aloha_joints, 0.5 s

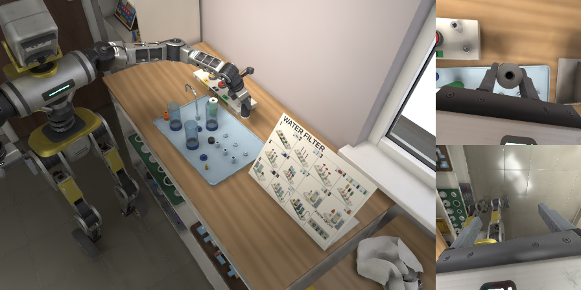R joints -12 112 32 132 -61 89 -129, 288 -283 298, 0 0 -100, 0 -100 0, 110. L joints 58 69 -52 73 -126 84 68, 482 596 160, 17 40 -90, 92 -39 0, 39. Torso joints 453. Base. Camera 1129 -305 1111, -45 50 -74, 74 67 0
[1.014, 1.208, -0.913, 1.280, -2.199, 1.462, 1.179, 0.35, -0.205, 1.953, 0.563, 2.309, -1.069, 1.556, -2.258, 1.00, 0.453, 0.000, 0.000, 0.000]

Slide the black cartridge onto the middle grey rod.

[0.933, 1.571, -0.861, 1.476, -1.962, 1.433, 1.087, 0.26, -0.205, 1.952, 0.563, 2.310, -1.070, 1.556, -2.258, 1.00, 0.453, 0.000, 0.000, 0.000]
